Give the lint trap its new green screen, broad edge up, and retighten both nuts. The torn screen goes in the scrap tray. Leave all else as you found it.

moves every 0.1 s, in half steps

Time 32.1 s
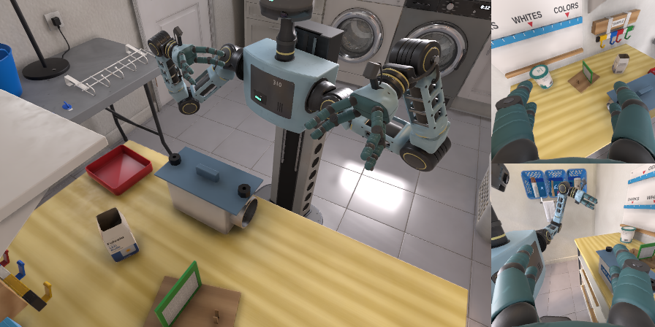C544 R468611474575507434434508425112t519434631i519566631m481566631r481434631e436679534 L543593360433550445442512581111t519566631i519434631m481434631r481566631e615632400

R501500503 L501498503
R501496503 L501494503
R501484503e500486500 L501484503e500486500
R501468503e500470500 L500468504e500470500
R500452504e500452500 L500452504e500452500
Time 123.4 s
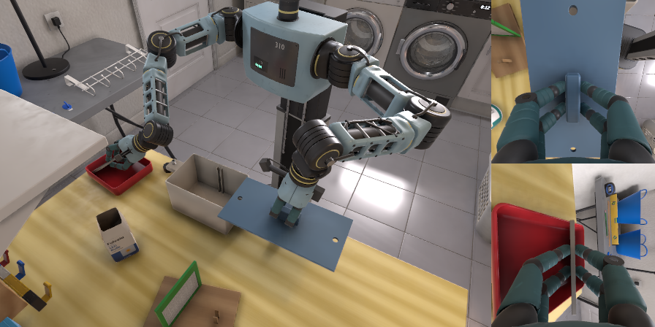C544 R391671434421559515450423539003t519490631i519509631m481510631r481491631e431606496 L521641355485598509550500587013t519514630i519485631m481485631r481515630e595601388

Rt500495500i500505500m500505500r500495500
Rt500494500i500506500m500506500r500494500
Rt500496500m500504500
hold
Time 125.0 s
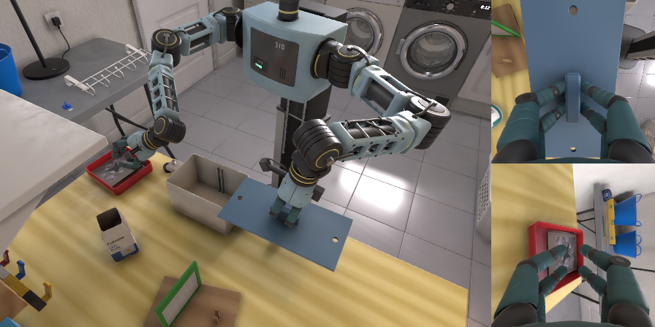C544 R402661425421559515450423539016t519484631i519516631m481516631r481484631e436602489 L521640355485598509550500587013t519514630i519485631m481485631r481515630e595601388

hold
R502492496493500495500t500498500i500502500m500502500r500498500
R504484484485500489500
R508470464471502481500
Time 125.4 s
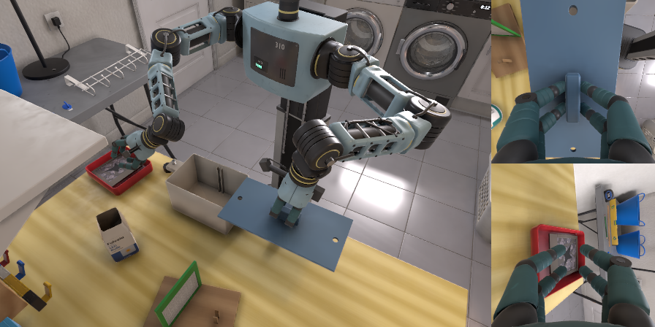C544 R403660423423562512447426542019t519482631i519518631m481517631r481482631e436601489 L521640355485598509550500587013t519514630i519485631m481485631r481515630e595601388

R511458448460504472500
R513446432449504466500
R516442426445506460500
R516440422442506456500
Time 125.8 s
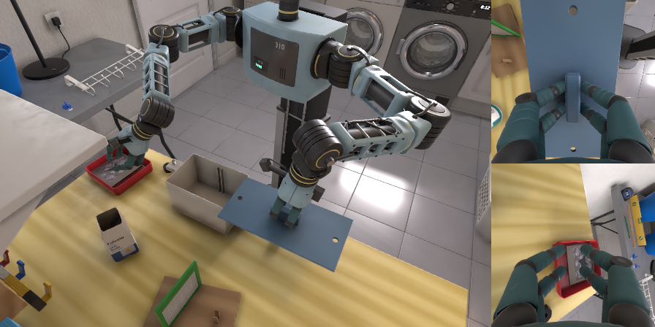C544 R405652412436576497437450560020t519482631i519518631m481518631r481482631e435599490 L521640355485598509550500587013t519514630i519485631m481485631r481515630e595601388

R516438420441508455500
R516440422443508454500
R514442426447508456500 Lt500483493i500531482r500470483
R512454440457508462500
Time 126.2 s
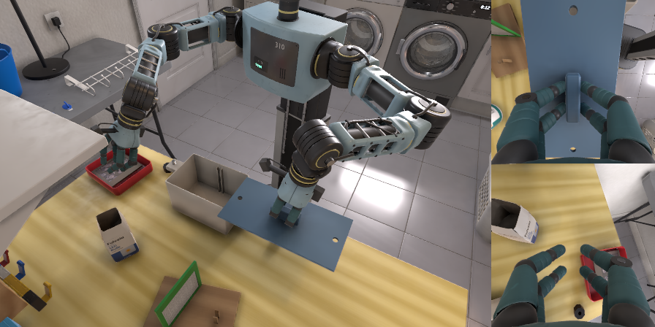C544 R408644399455586476433485572020t519482631i519518631m481518631r481482631e435597490 L521640355485598509550500587013t519515631i519485630m481485631r481515630e595601388

R510464456468506473500
R506478476481504483500
hold
R500496500494500498500
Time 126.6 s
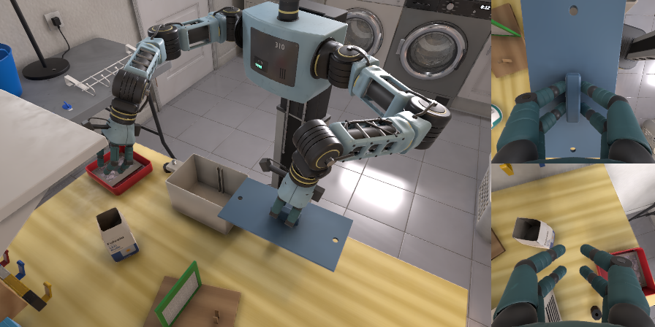C544 R409640394462587468434499575020t519482631i519518631m481518631r481482631e436597489 L521640355485598509550500587013t519515631i519485630m481485630r481515630e595601388

R501498503
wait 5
R502500505
hold
hold
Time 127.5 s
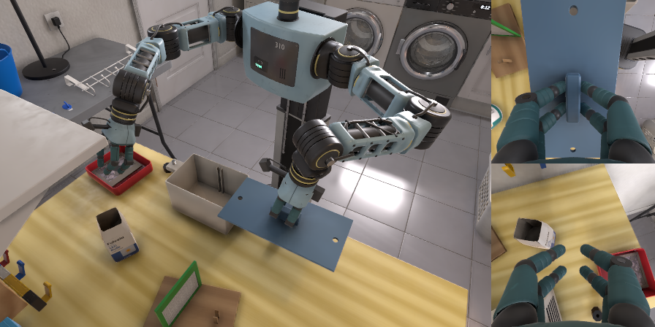C544 R409640394462586467433500575020t519482631i519518631m481518631r481482631e436597490 L521640355485598509550500587013t519515631i519485630m481485630r481515630e595601388

hold
hold
B504507506
B510519517
B517532529
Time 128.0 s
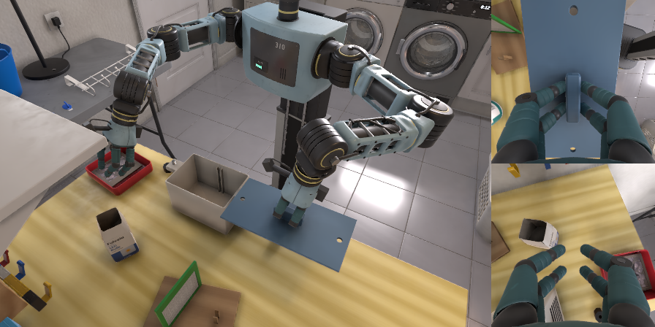C544 R412640390463586465432501573020t519482631i519518631m481518631r481482631e437597484 L524639353485599508548501588013t519515631i519485630m481485630r481515630e599601385

B522542539
R509500489502500501500 B525550545
B526554548
B526553547
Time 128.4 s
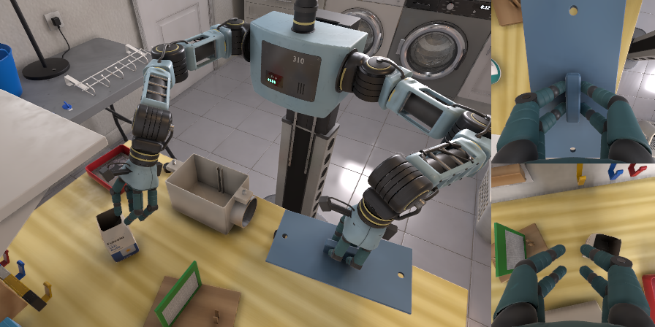C544 R436641351468587462423500564020t519482631i519518631m481518631r481482631e448597450 L552641329484598507537500593013t519515631i519485630m481485630r481515630e621601372

R502494512 B524547543
B520539535
B514528525
B507514514
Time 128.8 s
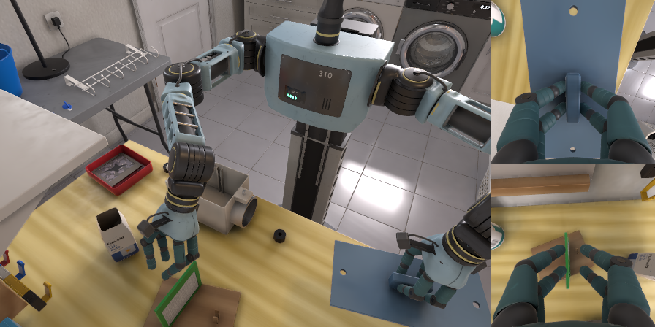C544 R460640322472586459417499555020t519482631i519518631m481518631r481482631e460597422 L578641313483598505527500596013t519515631i519485630m481485630r481515630e641601363

hold
hold
hold
hold
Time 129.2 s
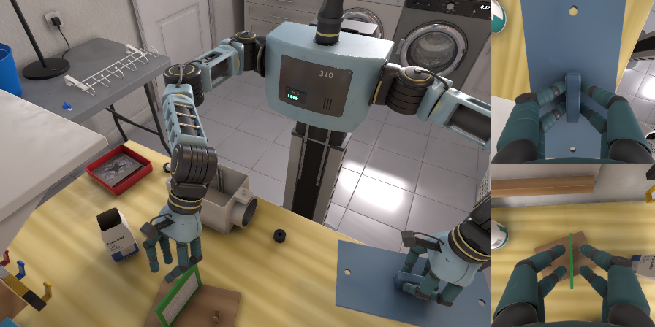C544 R460640323472586458416500555020t519482631i519518631m481518631r481482631e461597421 L578640314483599504526500597013t519515631i519485630m481485630r481515630e642601363

hold
hold
hold
hold
